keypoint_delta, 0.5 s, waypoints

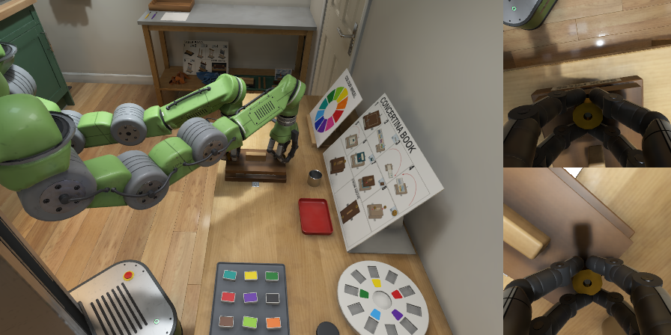R 121 682 792, 0 100 0, 77 0 64, 1, tips 18 -10 146, 18 7 146, -18 10 147, -18 -1 144. L -52 684 795, 0 100 0, 19 0 98, 2, tips 19 9 145, 18 -9 146, -18 -6 145, -18 7 146. Base. Camera 1539, 2 68 73, 100 -3 0

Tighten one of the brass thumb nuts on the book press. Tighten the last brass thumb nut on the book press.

R498499499503500504499500493t500507497i500487494m500486494r500506496 L499499499502500496498500507t499494498i500512494m500509496r500487494 B500500500
